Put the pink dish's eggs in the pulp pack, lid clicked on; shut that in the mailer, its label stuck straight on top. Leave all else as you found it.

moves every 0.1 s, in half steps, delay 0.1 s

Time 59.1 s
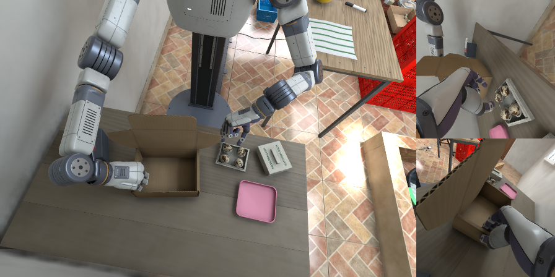C564 R455680303499599514600500507004t514534625i520553625m503553626r487554620l473551609e432628370 L532676333488582444598500480029t514483625i515421627m506457579r490461564l478461558e613667406

Lt501521497i506483498m498448528r496437547l492443543
Li504490498m501461509r498446520l492436519
Lt500504499i502496499m502481500r501475502l495459499
Lr501486498l500485494
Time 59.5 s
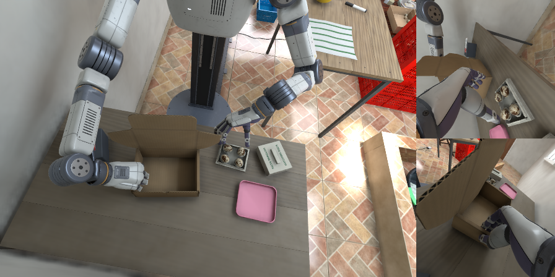C564 R455680302499599514600500507005t515534625i523553626m503553626r487554620l473551609e432628370 L532676333488582444598500480096t515511623i520396625m503402626r487407624l473413609e613667406

L504500499503498501500t500495501i500506501m500506499r501502498l501509503
L524500495512492502500t500489501i500512501m500512500r500508499l501510504
L545500488524486501500t500486501i500514501m500513500l500512503
L568502481535478501500t500487500i500511500m500513500r500512500l499511500
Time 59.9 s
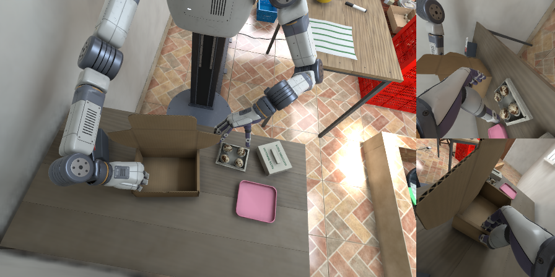C564 R455680302499599514600500507005t515534625i523553626m503553626r487554620l473551609e432628370 L534676333489584446598501482091t515507624i521401626m504401625r488403622l473410609e614666406

L583502477544472502500t500488500i500511500m500512500r500511500
L592504476548470502500t500487500i500511500m500512500r500511500e521476483
L591504474548470502500t500488500i500511500m500512500r500512500l500501499
L591504474548470502500t500489500i500512500m500512500r500512500l500504500
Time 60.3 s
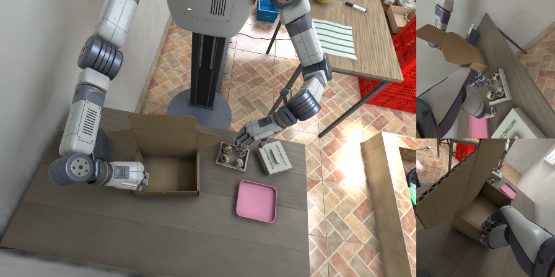C564 R455680303499599514600500507005t515534625i523553626m503553626r487554620l473551609e432628370 L553678329496597476600505505055t515489624i521418626m504418625r488418622l472422609e619660402

L591504474546470501500t500491500i500505500m500505500r500505500
L578504479539476501500t500497500i500505500m500504500r500504500
L560504484530482501500t500497500m500502500
Rt504522492m501495497l501498499 L535502490519488499500i500504500m500501500l500501500
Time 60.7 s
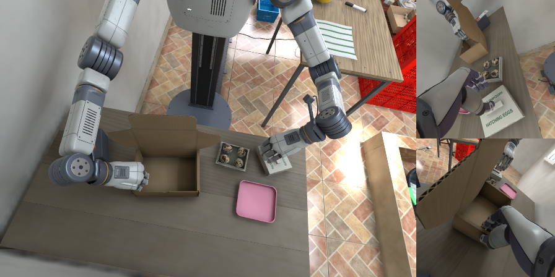C564 R455680303499599514600500507005t515534625i523553626m503553626r487554620l473551609e432628370 L570679326496600504597503524038t515479624i521426626m504426625r488426622l472425609e622656398

L516502496508494499500t500493499i500505499m500502500
Lt500498499i500502499m500501500
Lt499500500i500499500
L500500500
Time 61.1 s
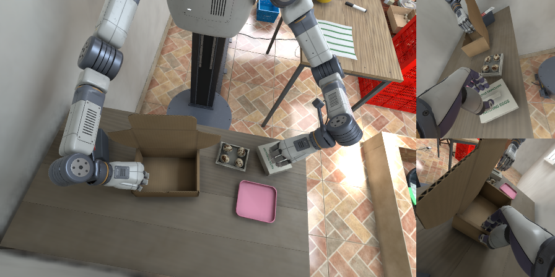C564 R455680303499599514600500507004t515534625i523553626m504553625r487554620l473551609e432628370 L574679325495599513596501529030t515475624i521431625m504429625r488428622l472426609e623654397

hold
L500502500t500496500i500505500m500505500r500506500l500505500
L500510500502500499500
L500520500t500496500i500505500r500506500l500505500
Rt504522492i497484493l500499500 L499528498t500496500i500505500m500505500r500506500l500505500
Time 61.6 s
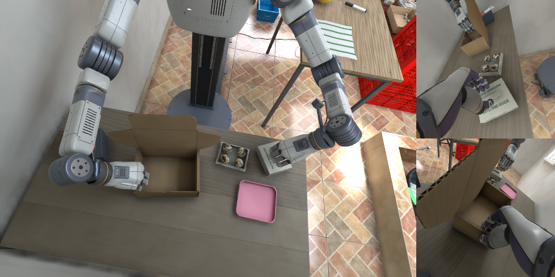C564 R455680303499599514600500507004t515534625i523553626m504553625r487554620l473551608e432628370 L575680325496599514596500529026t515474624i521434625m504433625r488433622l472430609e623654397

L499530498i500505500r500506500l500505500
L500526500t500496500i500505500m500505500r500506500l501505500
L500520500t500496500i500506500m500505500r500506500l501505500
L500510500t500496500i500505500m500505500r500506500l500505500
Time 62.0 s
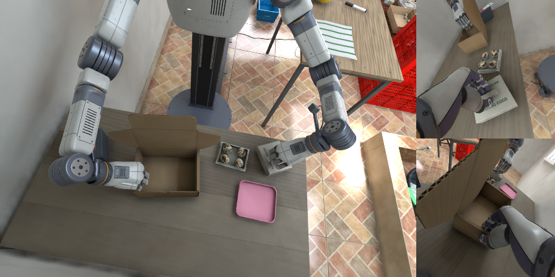C564 R455680303499599514600500507004t515534625i522553626m504553625r487554620l473551609e432628370 L575686325496599514596500529016t515470624i521439626m504438625r488440622l472436609e622656398

Lt500496500i500506500m500505500r500506500l500505500
Lt500501500i500506500m500505500r500501499l500505500
Li500501499m500505500l500505500
Lt500496499i500503499m499500500r500502499l500506500
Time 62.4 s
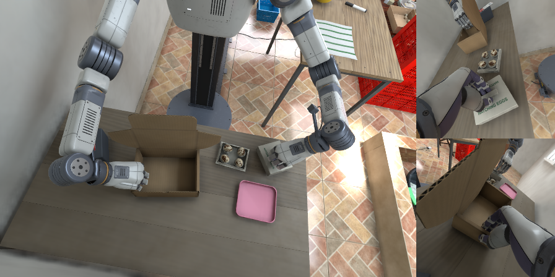C564 R455680303499599514600500507004t515534625i522553626m504553625r487554620l473551609e432628370 L574686325496599514596500529012t515471625i521444626m504444625r487444622l472443609e622656398

Lt501486497i500505498m500499500r500501500
Lt502478494i500510497m500501499r500502499
Lt503475491i499512495m500504498r500503499
Li499513495
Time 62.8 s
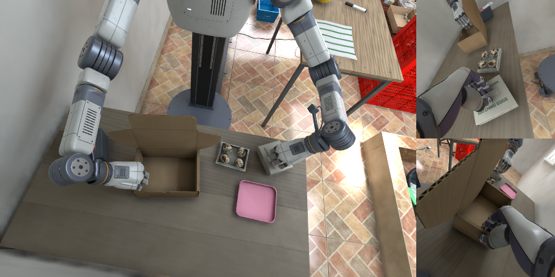C564 R455680303499599514600500507004t515534625i522553626m504553625r487554620l473551609e432628370 L575686325496599514596500529009t515468625i522444626m504444625r487444622l472448609e622656398

Lt502477492i498514495m500506498r501503499l500501500
L500500500r501504499
L500482500
L497462499
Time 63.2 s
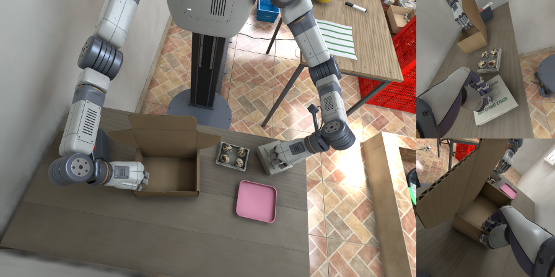C564 R455680303499599514600500507004t515534625i522553626m504553625r487554620l473551609e432628370 L575686325496599514596500529009t515468625i520444626m503444625r488445622l472449609e622656398

L485444500500490500500
L470442501500476500500t501477492i500516494
L452460500500462500500e491512504
L438484501502452499500e480524510
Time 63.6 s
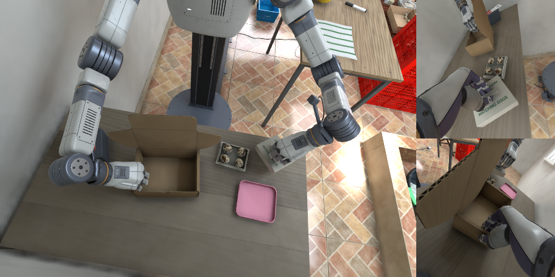C564 R455680303499599514600500507004t515534625i522553626m504553625r487554620l473551609e432628370 L569675325494599513590500544008t516468625i521444627m503445625r488446622l472449609e622655397

L432500502502448499500e477530512
L431502500500448500500e473530509
L429502501498448501500e465534503
L430500502500446500500e457534500
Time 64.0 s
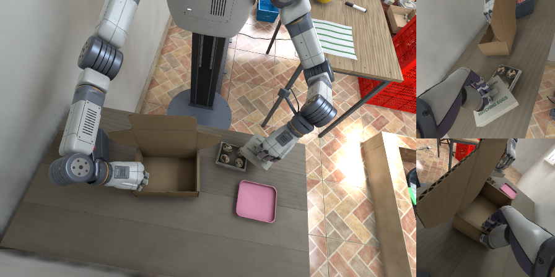C564 R455680303499599514600500507004t515534625i522553626m504553625r487554620l473551609e432628370 L556675325490599511571499571008t516468625i521444627m503445625r488446622l472449609e618660399

L430502502500446500500t500478492e448536493
L432502502500450500500e440536490
L442502502500456500500
L457498500500464500500
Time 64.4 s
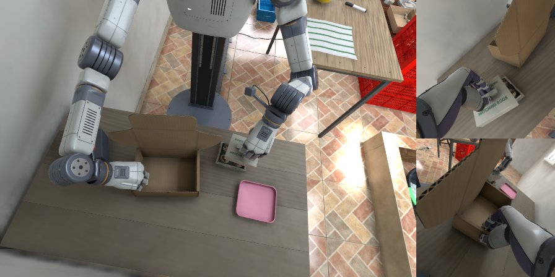C564 R455680303499599514600500507004t515534625i522553626m504553625r487554620l473551609e432628370 L541675325487599506540499592008t516468625i521444627m503445625r488446622l472449609e607668398

L474500500500478500500
Rt505523491i498483492m500496498l501499500 L487500501
L496500500500498500500
hold
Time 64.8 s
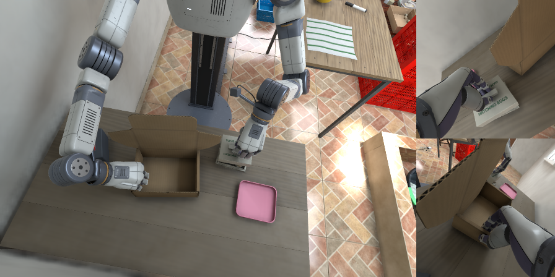C564 R455680303499599514600500507004t515534625i519553626m504553625r487554620l473551609e432628370 L536675325486599504527499596008t516468625i521444627m503445625r488446622l472449609e600671396

Ri502485494
hold
L502502499t499478492m501505497
L501514497500506500500
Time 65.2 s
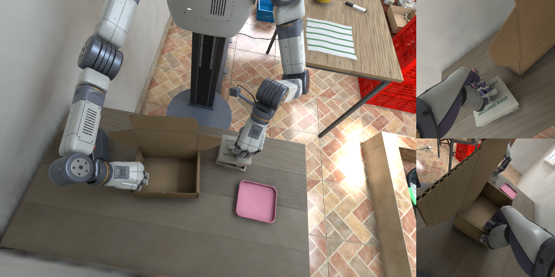C564 R455680303499599514600500507004t515534625i517553626m503553625r487554620l474550609e432628370 L536675325486599504526499596008t516468625i521444627m503445625r488446622l472449609e599671396

Rt505522492l499499499 L499526496500512500500
L499532496500512500500
L499532496500508500500
L499528498
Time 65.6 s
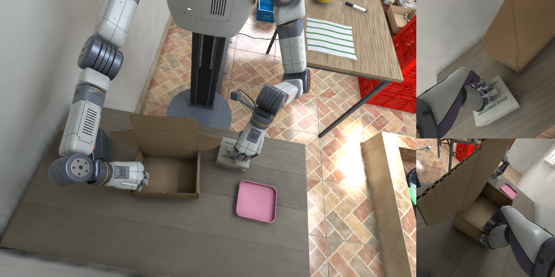C564 R455680303499599514600500507004t515534625i517553626m503553625r487554620l473550608e432628370 L536680325486599505533499594009t515468625i521444627m504444625r488446622l472449609e601671397

L500524500498502501500
Ri502484493l499500500 L500520500
L500520500
L500520500
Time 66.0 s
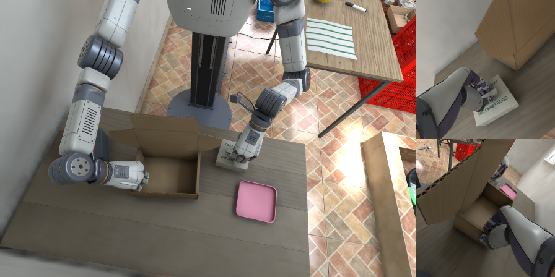C564 R455680303499599514600500507004t515534625i516553626m503553625r487554620l472550608e432628370 L536683324486599504534501594008t515468625i521445626m504445624r488446622l472449609e601672400

Lt499477492i499514494m500503499
Rt504522492l501500500
hold
L500516500
L500500500
L502476495504506499500
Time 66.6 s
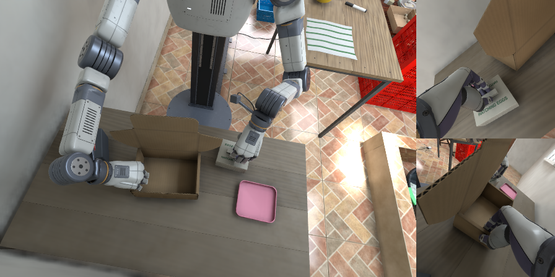C564 R455680303499599514600500507004t515534625i516553625m503553625r487554620l473550608e432628370 L536683324486599504534501594008t515468625i520445626m504445624r488446621l472449609e601672400

Rt503521492i503483493 L508444477502522499500
L512418461501540502500
L504420447503552503500
L490432437503556503500
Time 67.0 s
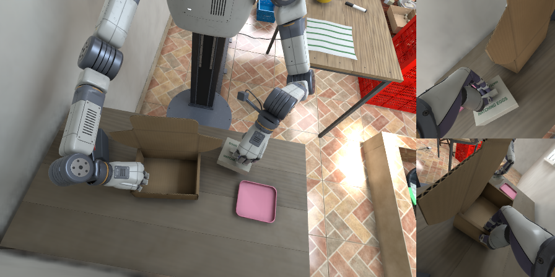C564 R455680303499599514600500507004t514534625i516553626m503553625r487554620l473550608e432628370 L537673320487599508548499587009t514468625i520445626m504444625r488445622l472449609e603666390

L477444432503556503500
L466452432503556501500
L452460440503558501500
L439466449501556504500
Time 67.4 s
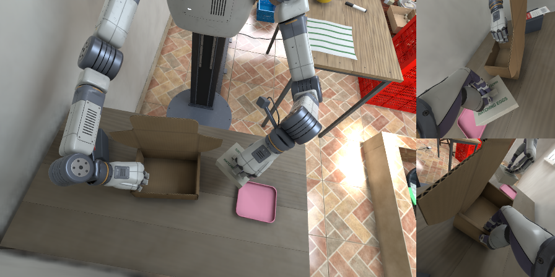C564 R455680302499599514600500507004t514534624i517553626m503553625r487554620l473550608e432628370 L533661307491598515580498561009t514468625i520445626m504444625r488445622l472449609e597654371

L419476470501552504500
L401488490501548502500
Rt502521492 L393496507503544501500
L389500514503540501500r500504498
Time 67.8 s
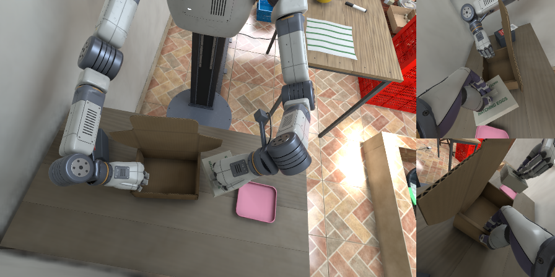C564 R455680302499599514600500507004t514534624i517553626m503553625r487554620l473550608e432628370 L517656300496598520597499525009t514468625i520445626m504444625r488445622l472449609e580643357

L389504519501538502500e420460474
L392504520501536502500e429448475
L409502515501530502500e436450481
L429502511501524502500
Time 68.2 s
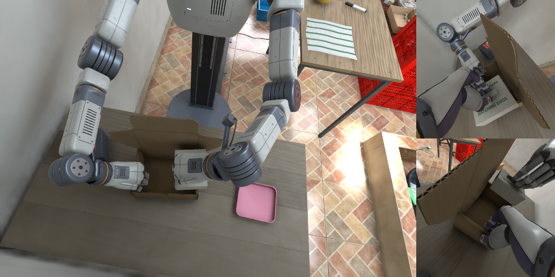C564 R455680302499599514600500507004t514534624i517553626m503553625r487554620l473550608e432628370 L494656303501598522600500496009t514468625i520445626m504444625r487446621l472449609e562634351

L457502506500514500500
L482500503500506500500
hold
L500500500
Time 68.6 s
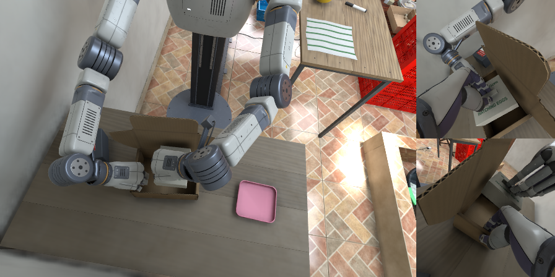C564 R455680303499599514600500507004t514534624i517553626m503553625r487554620l473550608e432628370 L483656305504597522599500484009t514468625i520445626m504444625r487446621l472449609e553628349

hold
Rt501521493m500497499
L500502500
L498514501
L498528501
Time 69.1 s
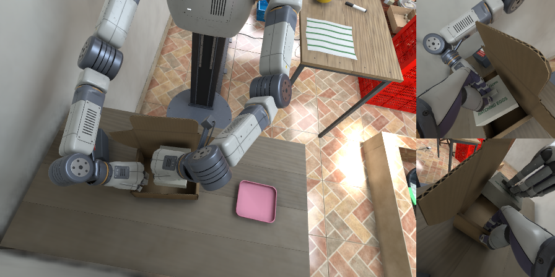C564 R455680303499599514600500507004t514534625i517553626m503553626r487554620l473550608e432628370 L483657305503597522599500484009t514468625i520445626m504444625r487446621l472449609e553628349

L496544500
L495552498
L494558500
L494558500
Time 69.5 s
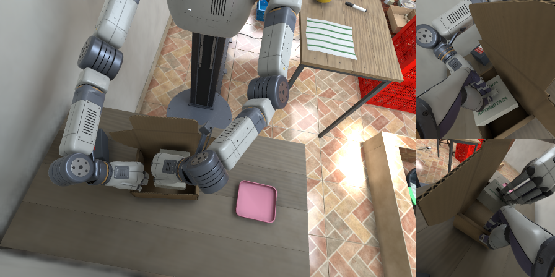C564 R455680303499599514600500507004t514534625i517553626m503553626r487554620l473550608e432628370 L482665305503597522599500484009t514468625i520445626m504444625r487446621l472449609e552631351

L492552501
L490546502
L491538504
L494532502
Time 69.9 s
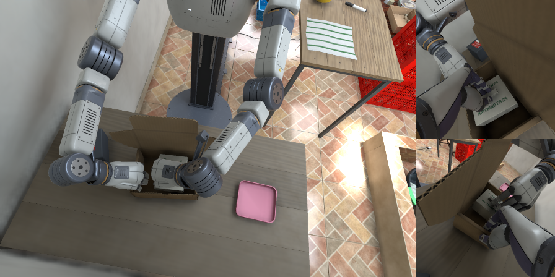C564 R455680303499599514600500507004t514534625i517553626m503553626r487554620l473550608e432628370 L480677305503597523599500484009t514468625i520445626m504444625r487446621l472449609e549635353

L496522501
L498516501
hold
hold
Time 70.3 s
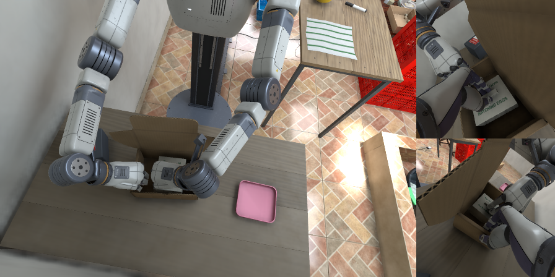C564 R455680303499599514600500507004t514534625i517553626m503553626r487554620l473550608e432628370 L480681306503597522599500484009t514468625i520445626m504445625r487446621l472449609e548636353

hold
Rt500511497i503490497m500498499 L499504503496500501500t500488497i500507498m500502500r500502499
Rt499500500i500499500m500499500 L500504504492500501500t501500500i500501500m500501500r500501500
Rt500498500i499502500m500502500r500502500l500502500 Lt500502500i500498500m500498500r500498500l500498500
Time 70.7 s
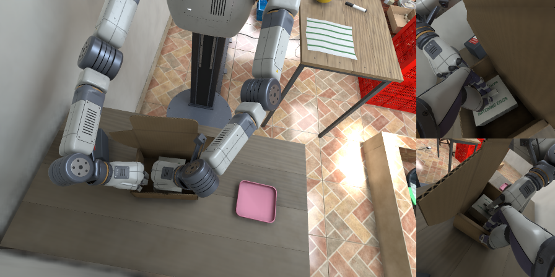C564 R455680302499599514600500507005t514533625i518553626m503553626r487554620l473550608e432628370 L480682306503598520599501484009t515469625i521444626m504445625r487446621l472449609e549637354

Rt500496500i498505500m500505500r500505500l500505500 L501496502t500504500i500496500m500495500r500495500l500495500
Rt501493499i499507498m500509500r500509501l499514501 L503478497504500500500t499508499i500487499m500488500r500485501l499487500
Ri502511499m501510500 L510454492507498501500t500520499i500479499m500481500r500476500l500474500
Rt501500500i502507500m501506500r500505501l499509500 L530432488507494501500t500525499i500475499m500476500r501472500l501471501
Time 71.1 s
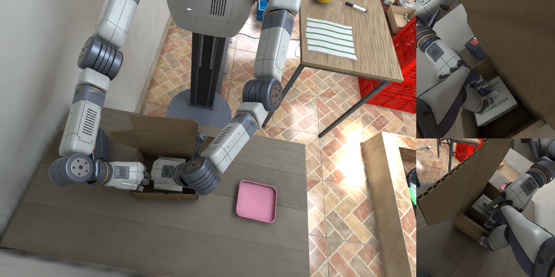C564 R455680302499599514600500507020t514526624i517560625m503561626r487562621l472562609e432628370 L480677305502598521599501485031t514479625i521432626m504433625r487432622l471435610e550637353

Rt501503500i503504501l500504500 L553422487506486504500t501518500i500478500m500483501r500480500l500475499
Ri503500500 L566440488506470509500t500508500m500486500r500488500l501486498
R502498499r500501500l501502500 L568466492510454513500i500495500r500495500l501494498
L565482495511446517500e598552529
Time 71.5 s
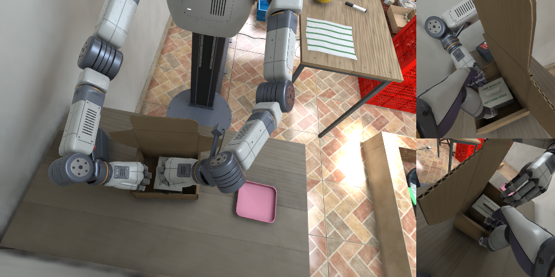C564 R455680303499599514600500507020t515529624i520564625m504564626r487564621l472566609e432628370 L491665303494597524600506501069t515496624i521411626m504414626r487411622l472412610e560638352

R500496500500502500500 L562486494511446517500e590550537
R498488501500506500500 L562488494510446515500e584548544
R500478500500510500500 L561488497510446515500
R513464501500508500500 L560488499511446517500
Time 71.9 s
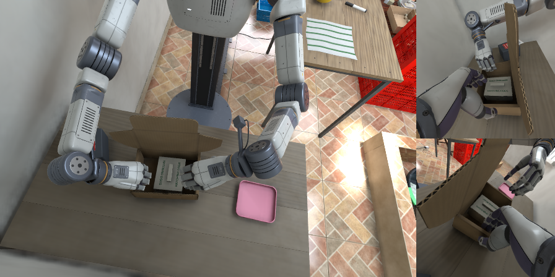C564 R455679302500599514600500504020t515529624i521564625m504564626r487564621l473567609e430629371 L503662302473593525590516540070t515496624i521411626m504411625r487410622l473410609e579648360

R529458503503504501500 L560488499511446517500
R557466507503494501500 L558492505511446517500
R575486511502484499500 L554494511514446518500
R557524507502486499500 L549498521516448519500
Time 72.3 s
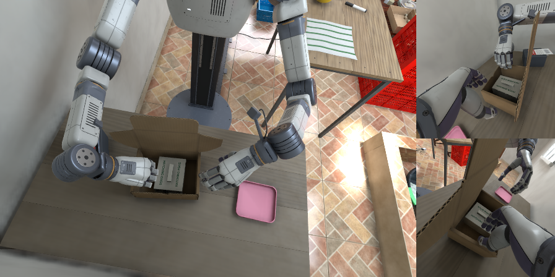C564 R463671304499599515600500505020t515529624i521564625m504564626r487564621l473567609e430629371 L515660303453587517565521573070t515496624i521411626m504411625r487410622l473410609e594657372

R525556503502492499500 L545498527519450520500
R503562503 L540502536522452521500
R498550501 L535502540522452523500e519540579
R500536500 L529504544522450523500e505544582
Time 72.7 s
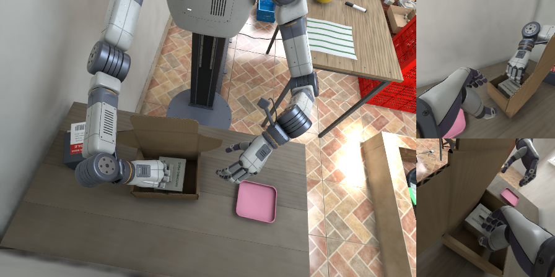C564 R468681304499599516600500510020t515529624i521564625m504564626r487564621l473567609e436631370 L524659309436576507531517594070t515496624i521411626m504411625r487410622l473410609e603664386

R500526500 L518504545520452522500e490542577
R496526500m500503502 L486506536512464514500e472538552
Rm500505503 L458504525507476506500e454532525
Ri500500501m500507504r500504502 L461502511
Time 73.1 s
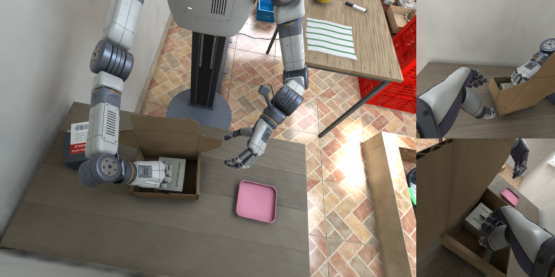C564 R469683304500599514599499510017t515529624i521564625m504560623r488562620l473567609e438631370 L525659317426567493499508600070t515496624i521411626m504411625r487410622l473410609e601673402

Rm499507504 L483504500502496499500
Ri500500501m499508504r500504502 L498504494
Rm499508504r500504502
Rm499509505r499505502
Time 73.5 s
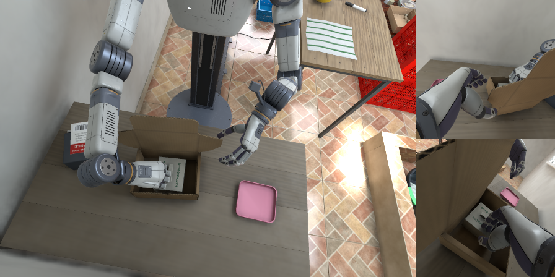C564 R469682304500599514599498510018t515529624i521564626m504561623r488562621l473567609e438631370 L521659319426567491495508600070t515496624i521411626m504411625r487410622l473410609e597675403

Rm499509505
Ri500499500m499510505r499505502 L500504494
Rr499505502 L498506490
Rm499511505r499506502
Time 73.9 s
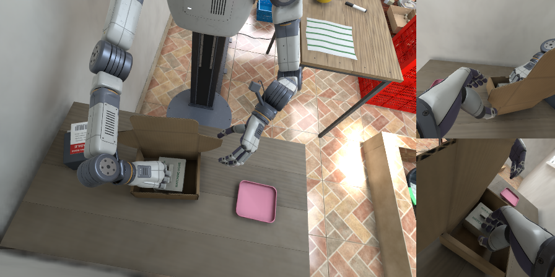C564 R469682304500599514599498510019t515529624i521564626m504561624r488563621l473567609e438631370 L521659318426567491495507600070t515496624i521411626m504411625r487410622l473410609e596675403

hold
R496526501m499512506
R496526501i500498499
Rm499513506r499506502 L498502490
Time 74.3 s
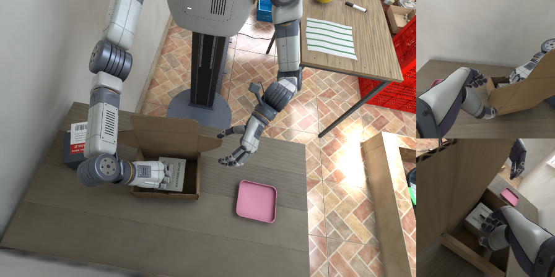C564 R469682304500599514599498510019t515529624i521564626m504562624r487563621l473567609e437631370 L521659318426567491495508600070t515496624i521411626m504411625r487410622l473410609e596675403

Ri500499499 L494504474501502497500
Ri500501500m500513506r500506502 L488508455503504497500
Rm500514506 L479512437506504493500
L470512430507502491500
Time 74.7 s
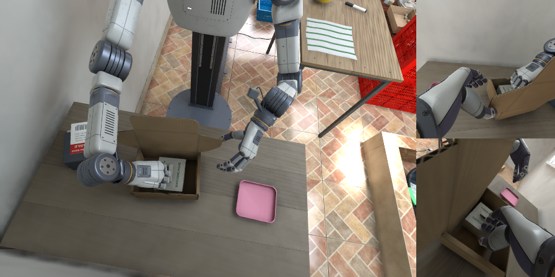C564 R469682304500599514599498510018t515529624i521563625m504562624r488564622l473567609e437631370 L519660312427568494497506600070t515496624i521411626m504411625r487410622l473410609e595674399

Rm499515506r499506501 L459514430509500490500
L451518442509498490500t501498500
L447526465506492489500t502496500
Rm499516507 L449536491503490490500t503496500
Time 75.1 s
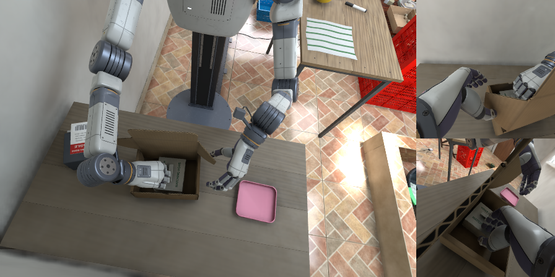C564 R469682304500599514599499510019t515529624i521564625m504562624r487566622l473567609e437631370 L511662300432573498498501600072t513498624i521411626m504411625r487410622l473410609e587670385

L465550514502496495500
Rm499517507 L484558524502504499500t504497501
R498526501r500502501 L497558519503506501500
L499552509
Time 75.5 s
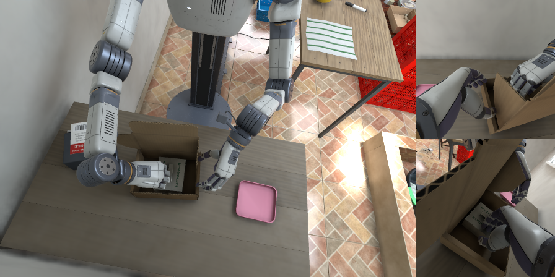C564 R469682304500599514599498510019t515529624i521564625m504562624r487567622l473567609e437631370 L506672304435576498497499600068t514494624i521411626m504411625r487410622l473410609e582673387

Rm499518507r500501501 L498540501500502500500t503501500
R496524501r500500501 L498538501
R496520501 L496534500t496502500
R496514501m499519506r500499500 Lt493502500
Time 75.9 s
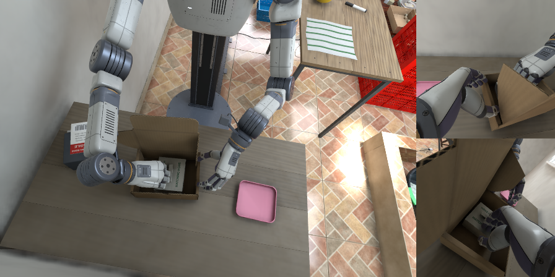C564 R469682304500599513600499510019t515529624i521564625m504563625r487568623l473567609e437631370 L507675304433575499499500600067t522493624i522411626m504411625r487410622l473410609e584674390

R494504502r500498499 L493532499t491502500
R494486502r500497499 Lt489502500i498499500
R498456501 Lt488502500
R500428496m500499499 Lt487502500
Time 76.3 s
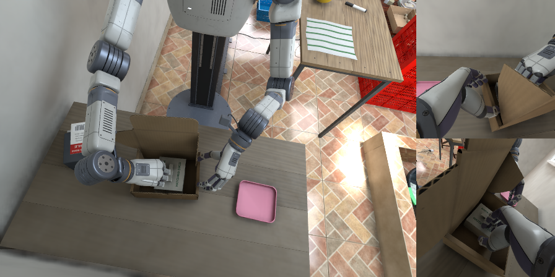C564 R468679305499599515600500510027t515529624i521564625m503579631r487565622l473567609e436632371 L507675304433574499498500600068t523495624i522412626m504411625r487410622l473410609e584674390

R498426494m501487495 Lt485502499i498497499
R499446496m501485495e488476492 Lt484502499
R498472494m501489496 Lt483502499i498497499
Lt482502499i498497500
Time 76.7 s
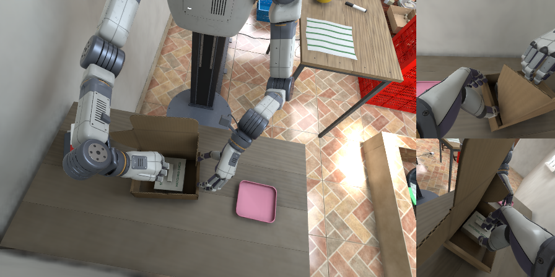C564 R468665305498599515600500510021t515529624i521564625m504567626r487564622l473567609e433628370 L506675304433574499499499600068t521495624i521412625m504411625r487410622l473410609e584674390

Lt481502499
Lt480502498i498496500
Lt479502498
Lt478502497i499496500
Lt478502497
R499506492 Lt477503497
R498508490 Lt476503497i500495500
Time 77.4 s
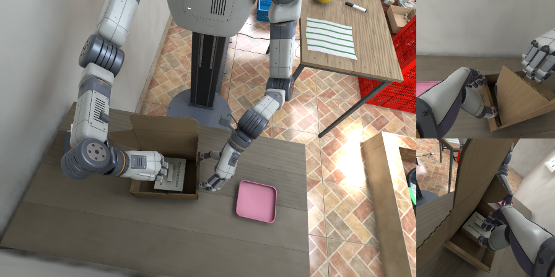C564 R468665305499599515600500510020t515529624i521564625m504564625r487564622l473567609e433627370 L506675304433574499498499600069t519495624i520412625m504411625r487410622l473410609e583674390

R499506492
Lt475503497
Li500499500
Rt500494500i500507500m500507500r500507500l500506500 Lt474502496
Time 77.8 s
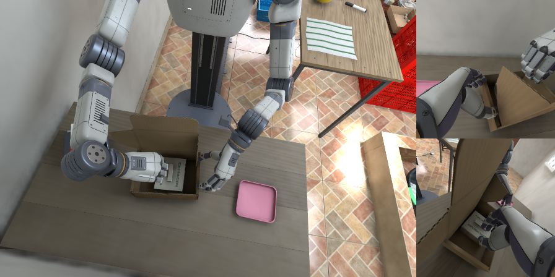C564 R468665305499599515600500510020t515529624i521564625m504564625r487564622l473567609e433626369 L506675304433574500498498600071t518495624i520408625m504411625r487410622l473410609e583674389

R493498492503512497500t500482500i500519500m500518500r500516500l499517500 Li500501501
R487492488505526491500t500472500i500528500m500524501r501525500l499526498 Lt473502495
R478486483510540487500l500521498 Li500502500
R475484482511548485500m500513500r500514499 Lt473502496i500502500
